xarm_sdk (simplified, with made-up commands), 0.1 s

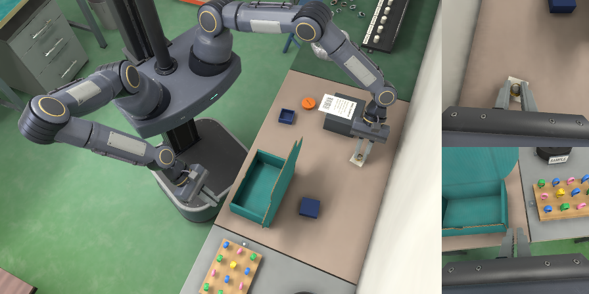R 499 -188 109, 61 28 -74, 41 -91 0, 6. L 664 298 33, 25 -48 -84, -89 -46 0, 17. Base. Camera 921 -351 1179, -45 24 -86, 62 78 -10
right.set_servo_cartesian([498.9, -188.4, 108.5, -180.0, -42.0, 24.5])
right.set_gripper_position(43)
left.set_servo_cartesian([664.2, 297.9, 33.4, -180.0, -33.1, -62.5])
left.set_gripper_position(130)
base.move(0.0, 0.0, 0.0)

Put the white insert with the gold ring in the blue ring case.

right.set_servo_cartesian([499.0, -188.5, 108.5, -179.9, -42.0, 24.5])
right.set_gripper_position(60)
left.set_servo_cartesian([665.2, 298.2, 45.4, -180.0, -33.1, -62.5])
left.set_gripper_position(96)
base.move(0.0, 0.1, 0.0)
